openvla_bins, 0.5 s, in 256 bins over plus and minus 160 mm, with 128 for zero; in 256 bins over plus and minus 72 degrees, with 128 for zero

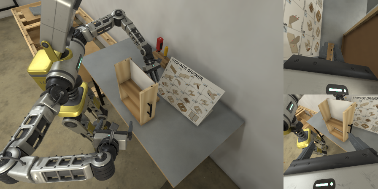R -105 120 646, 3 -41 91, 100 6 0, 110. L 97 -95 1070, 33 88 34, -82 45 -35, 20. Base. Camera 1001, 0 -60 -80

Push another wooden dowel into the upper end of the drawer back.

128 128 128 128 128 128 255 129 177 196 131 128 130 46 128 128 128
